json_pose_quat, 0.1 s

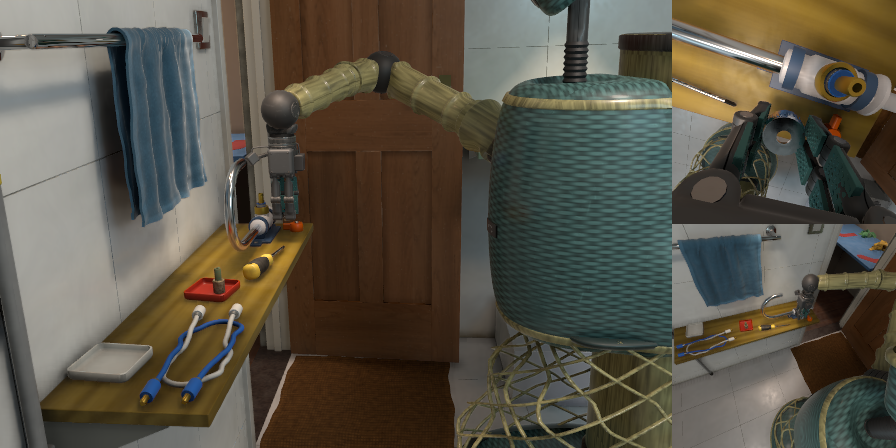R 615 -252 73, 1 0 -100, -16 -99 0, 41. Base. Camera 573 1246 457, -5 -96 -27, -100 6 -4
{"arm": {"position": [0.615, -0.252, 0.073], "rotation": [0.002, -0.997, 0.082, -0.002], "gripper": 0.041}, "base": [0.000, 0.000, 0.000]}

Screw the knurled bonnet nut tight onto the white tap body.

{"arm": {"position": [0.631, -0.262, 0.116], "rotation": [0.002, -0.999, 0.051, -0.002], "gripper": 0.032}}
